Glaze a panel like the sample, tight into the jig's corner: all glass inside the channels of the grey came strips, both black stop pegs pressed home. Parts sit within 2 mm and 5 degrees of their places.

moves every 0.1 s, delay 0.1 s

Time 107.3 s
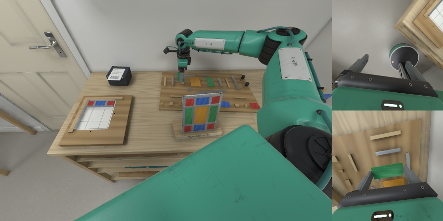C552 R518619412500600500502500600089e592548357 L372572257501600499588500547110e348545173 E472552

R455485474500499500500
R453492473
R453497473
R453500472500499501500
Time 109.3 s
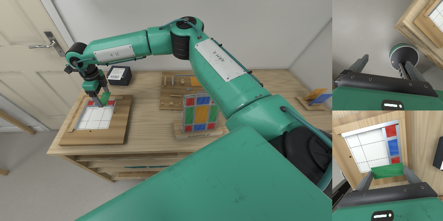C551 R421613356501600500499500600089e513544357 L372571257501600499588500547110e349545173 E472552

R461519476
R468523481500499500500
R475521485
R484515490
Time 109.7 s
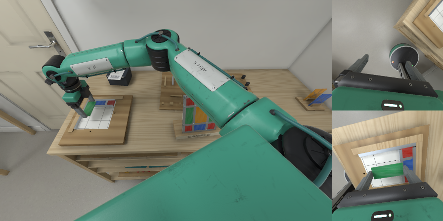C551 R403621345501600500497500600089e494551346 L372571257501600499588500547110e349545173 E472552

R492509494
R497504497
hold
hold
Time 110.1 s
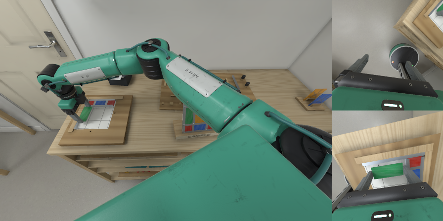C551 R399625343501600500497500600089e491553344 L372571257501600499588500547110e349545173 E472552

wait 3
R503498500
hold
hold
R501499499
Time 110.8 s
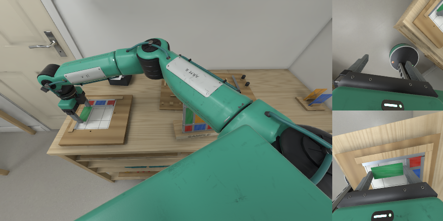C551 R399625343501600500497500600089e491553345 L372571257501600499588500547110e349545173 E472552

hold
R501500499
R501505499500499501500
R501511499
R501511499
R499507500
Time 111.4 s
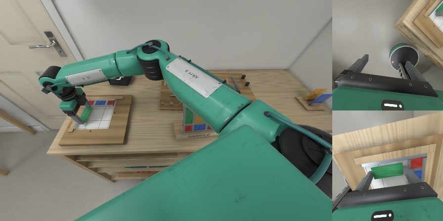C551 R399627343500600500497500600089e491555345 L372571257501600499588500547110e349545173 E472552

R497503500
R496501499
R497499499
hold
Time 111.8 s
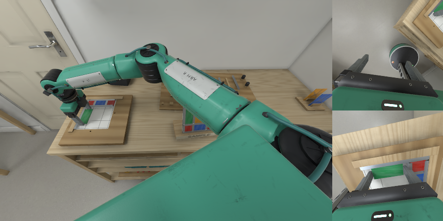C551 R397629343500600500497500600089e490556343 L372571257501600499588500547110e349545173 E472552

R501500500500500500500
hold
R501500500500500500510
R501500500500500500506
hold
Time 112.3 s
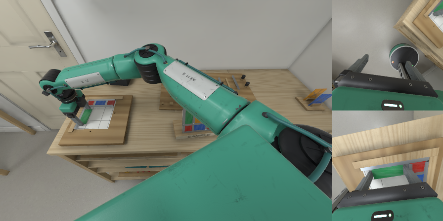C551 R397629343500600500496500600095e489556343 L372571258501600499588500547110e349545173 E472552

R502498499
hold
hold
hold
R502488500
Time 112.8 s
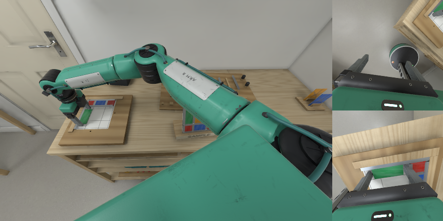C551 R397630343500600500496500600095e489556343 L372571258501600499588500547110e349545173 E472552

R503478501
R510473505
R519475511
R531475519500501500500
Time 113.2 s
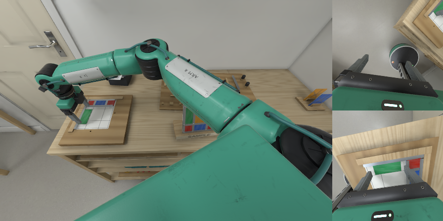C551 R398623344500600500496500600095e491552345 L372571258501600499588500547110e349545173 E472552

R539476524
R546481528
R548488529
R550494530500501500500e544491519
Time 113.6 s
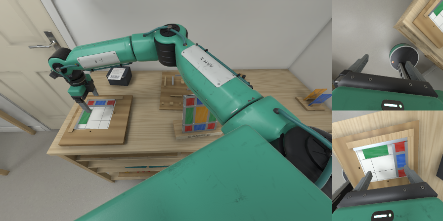C551 R413614353500600501497499600095e506546354 L372571258501600499588500547110e349545173 E472552

R550497530e546495517
R550499530e543497514
R550500530499501499500e543499511
R550499530
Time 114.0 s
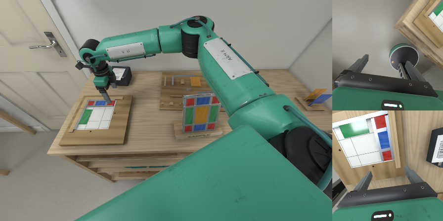C551 R433613366499600501498499600095e526543361 L372571257501600499588500547110e349545173 E472552

R549499530500501500500
R550499531
R550499530
R550499531
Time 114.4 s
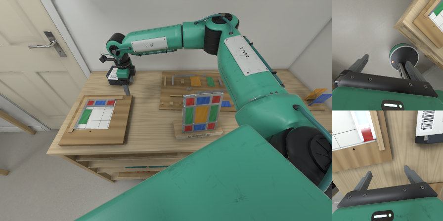C552 R453612379500600500499500600095e545543365 L372571257501600499588500547110e348545173 E472552

R549500530500501500500
R550500530
R550499530500501499500e535500496
R550500531e530501496
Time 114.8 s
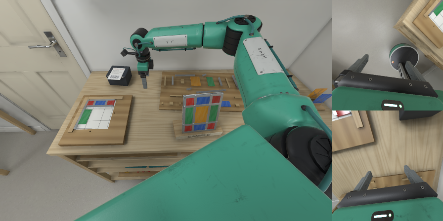C552 R473612392499600500500500600095e563544364 L372571257501600499588500547110e348545173 E472552

R549501530e529502495
R549506529500501500500e527506495
R547509529e524508495
R541512525e518509496
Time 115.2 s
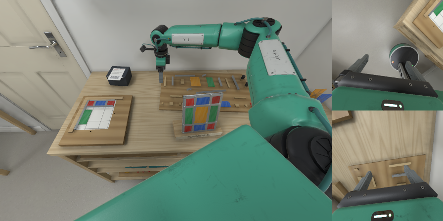C551 R494614405500600500501500600095e576545362 L372572257501600499588500547110e348545173 E472552

R533511520500501500500e512506497
R523509513
R515505508
R507503503
